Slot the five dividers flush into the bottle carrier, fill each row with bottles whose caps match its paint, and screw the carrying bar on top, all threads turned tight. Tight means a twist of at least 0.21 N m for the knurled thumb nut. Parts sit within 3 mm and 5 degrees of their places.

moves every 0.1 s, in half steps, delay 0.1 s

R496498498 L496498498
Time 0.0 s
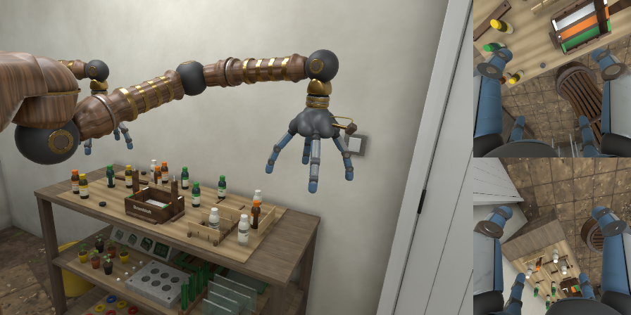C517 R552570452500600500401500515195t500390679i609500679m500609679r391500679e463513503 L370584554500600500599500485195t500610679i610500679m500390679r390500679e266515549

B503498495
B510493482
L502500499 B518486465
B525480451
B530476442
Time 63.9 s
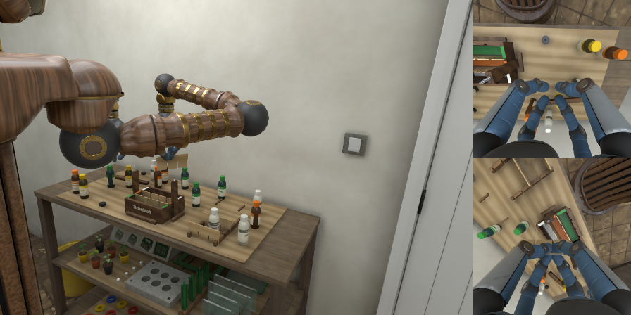C517 R433594550500600500402500520004t500489678i511499677m499512677r488502678e510539482 L367609588500600500405500469025t500522679i522500679m500478679r478500679e264549580

R450558500500464500500t499518488i476504483r527492481
R459568501501464502500e482540523
R471578499501466502500e487544515
R482582499503468501500e489546509
R490570498503476501500
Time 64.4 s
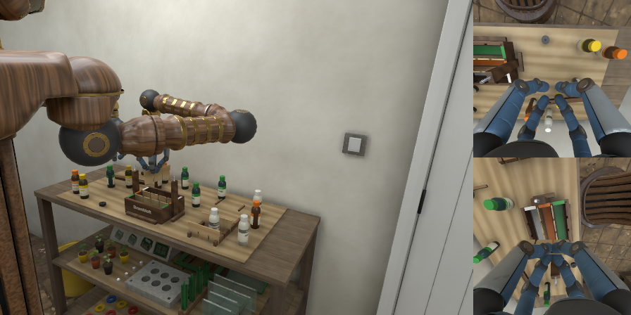C517 R419612551500600499401500485004t500489678i511499677m499512677r488502678e504549492 L367609588500600500405500469025t500522679i522500679m500478679r478500679e264549580

R497550497501484502500t499518488m506476483r527491481
R500526496500490500500
hold
hold
Rt499518488i476505483r527490481
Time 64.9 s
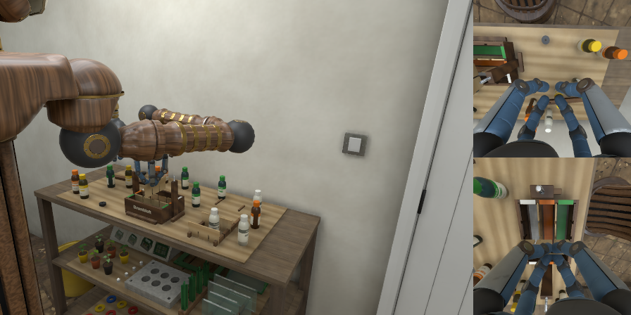C517 R418624551500600499405500470004t500489678i511499677m499512677r488501678e503556492 L367609588500600500405500469025t500522679i522500679m500478679r478500679e264549580

R501500497t499518488
R503500497t499518488m507476484
R503500497t499518488
Rt499518488r527489481
Rt499518488
Rt499518488
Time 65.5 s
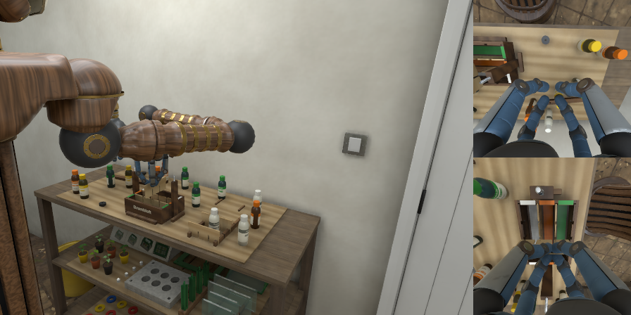C517 R418624551500600500404500471004t500489678i511499677m499512677r488501678e503556492 L367609588500600500405500469025t500522679i522500679m500478679r478500679e264549580

Rt499518488
R499502494503500501500t498518488i476506483
R496508486503502503500t498518488
R495512485t498519488r527488481
R499514492503500501500t498519488
R501518497t498519488m508476484
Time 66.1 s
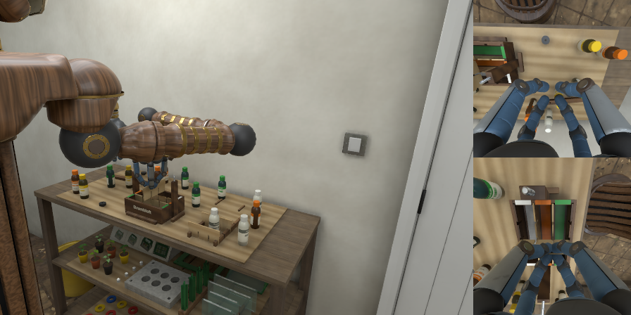C517 R417626549499600501404499471004t500489678i511499677m499512677r488501678e504558490 L367609588500600500405500469025t500522679i522500679m500478679r478500679e264549580

R501520497t498519488
R501520497t498519488
R501522497t498519488
R500522496t498519488
R501520497t498519488r527487481e496504502
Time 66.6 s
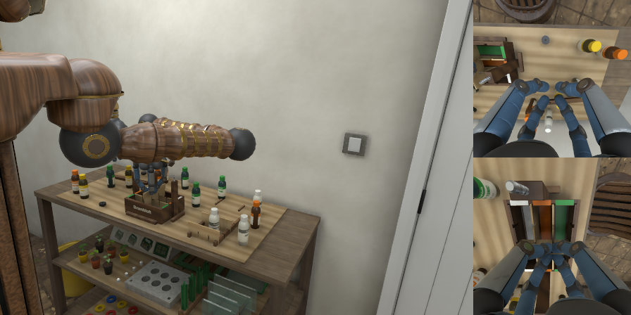C517 R417633549499600502404499471004t500489678i511499677m499512677r488501678e504562490 L367609588500600500405500469025t500522679i522500679m500478679r478500679e264549579

R501520497t498519488i476507483e496504502
R501520497t498519488
R501516497t498519488
Rt498519488
Rt498519488
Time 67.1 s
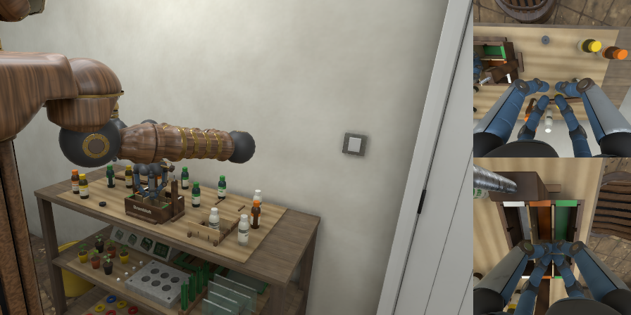C517 R417638549499600502404499471004t500489678i511499677m499512677r488501678e504564489 L367609588500600500405500469025t500522679i522500679m500478679r478500679e264549579

Rt498519487m509477484
Rt498519487
Rt499510494i487504492m504488492r514496491
Rt500500501i499500500m500499500r501500500
Rt500499500i501500500m500501500r499500500
Rt500498500i502500500m501501500r499499500
Rt500498499i502500499m501501499r499499499
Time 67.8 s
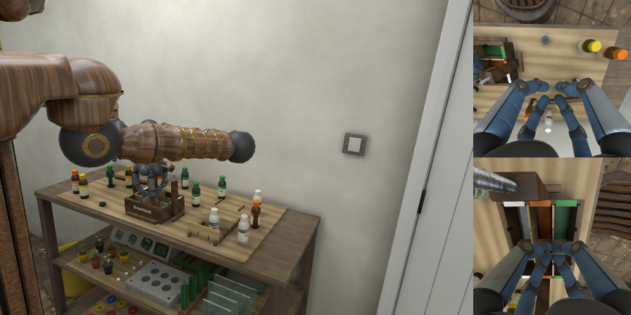C517 R417637549499600502404499471007t500487679i512499678m498514678r486502679e504564489 L367609588500600500405500469025t500522679i522500679m500478679r478500679e264549579

Rt500498499i503500500m501502499r498499499
Rt500493500i508501501m501507500r494498500
Rt500492500i509501501m501509501r492498500
Rt500495501i510501502m501505502r495499501
Ri504501501m501501501
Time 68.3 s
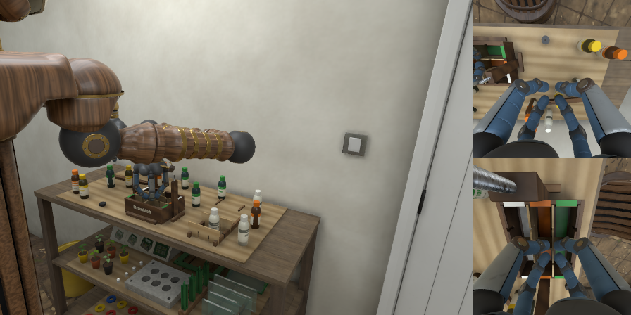C517 R417638549499600502404499471024t500479678i520500678m499522678r479500678e504564489 L367609588500600500405500469025t500522679i522500679m500478679r478500679e264549580

R501488497i500500501
R499468498500502500500i498500500
R501448497499510498500m500499500r501500500
R504432494499522498500
R510426493499528498500
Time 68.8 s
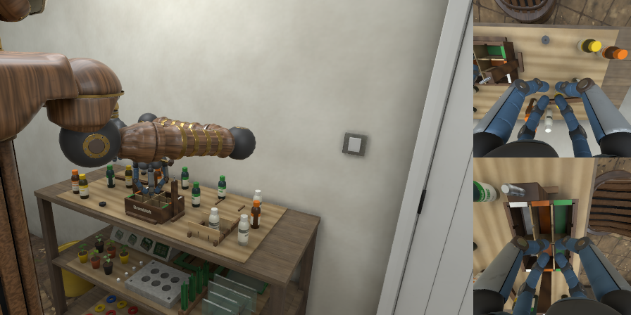C517 R417629549500600502403500477024t500478679i521500679m500521679r479500679e504561490 L367609588500600500405500469025t500522679i522500679m500478679r478500679e264549579

R516424491497532499500e506456499
R523428488497536497500
R529434487498536496500
R537444484499534498500
R544452481497534499500
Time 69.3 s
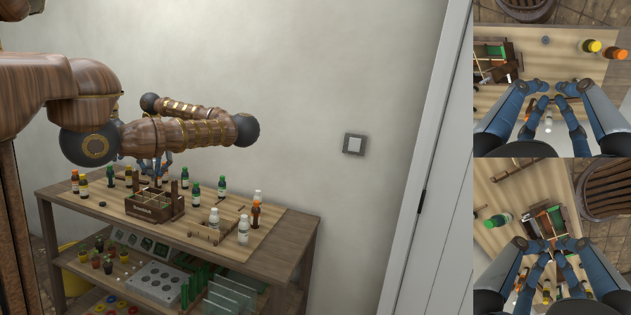C517 R423610547502600501400502510023t500478679i521500679m500521679r479500679e506550488 L367609588500600500405500469025t500522679i522500679m500478679r478500679e264549580

R553462477497536497500
R559470474498536496500e527466457 Le505500502
R563478470498534496500e531442447
R571486469500534496500e534448437
R579496465500536496500e535474430
